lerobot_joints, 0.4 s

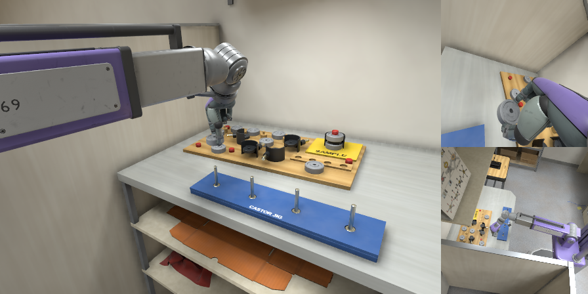R joints 8 89 120 33 -70 -63, 710 10 113, 1 1 -100, 67 75 1, 22, tips 15 16 122, 15 73 123, 7 33 70, -8 29 64, -17 31 56. Torso joints 598. Base. Camera 167 -401 365, 74 55 -39, 57 -82 -7
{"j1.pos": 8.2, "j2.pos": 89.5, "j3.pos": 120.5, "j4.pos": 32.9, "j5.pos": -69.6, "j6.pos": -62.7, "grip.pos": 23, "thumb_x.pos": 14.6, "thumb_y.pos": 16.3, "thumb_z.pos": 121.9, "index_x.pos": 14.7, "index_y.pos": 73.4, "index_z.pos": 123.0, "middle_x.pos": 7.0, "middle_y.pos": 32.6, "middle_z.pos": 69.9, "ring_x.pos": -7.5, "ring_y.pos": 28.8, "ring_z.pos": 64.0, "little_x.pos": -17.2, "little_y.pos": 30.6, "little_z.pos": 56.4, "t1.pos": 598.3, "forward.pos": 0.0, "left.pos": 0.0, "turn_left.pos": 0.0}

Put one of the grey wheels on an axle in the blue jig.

{"j1.pos": 13.9, "j2.pos": 89.4, "j3.pos": 78.1, "j4.pos": 34.1, "j5.pos": -73.2, "j6.pos": -67.7, "grip.pos": 7, "thumb_x.pos": 16.2, "thumb_y.pos": 38.3, "thumb_z.pos": 116.9, "index_x.pos": 17.6, "index_y.pos": 51.4, "index_z.pos": 118.9, "middle_x.pos": 6.9, "middle_y.pos": 32.7, "middle_z.pos": 69.8, "ring_x.pos": -7.7, "ring_y.pos": 29.0, "ring_z.pos": 62.9, "little_x.pos": -16.8, "little_y.pos": 30.6, "little_z.pos": 56.7, "t1.pos": 598.3, "forward.pos": 0.0, "left.pos": 0.0, "turn_left.pos": 0.0}
